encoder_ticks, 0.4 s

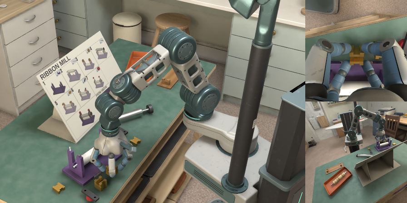R joints -19 -62 19 108 0 53 28, 271 422 52, 0 0 -100, 59 81 0, 38, tips 0 -27 157, 28 0 157, 0 30 157, -29 0 157. Torso joints 509. Base. Camera -579 1028 1090, 59 -55 -59, -67 -74 2
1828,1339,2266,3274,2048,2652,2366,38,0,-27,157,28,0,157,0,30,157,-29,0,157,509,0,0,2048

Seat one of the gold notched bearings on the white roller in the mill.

1854,1385,2176,3208,2048,2807,2294,23,0,-18,154,16,0,153,0,16,153,-16,0,153,509,0,0,2048
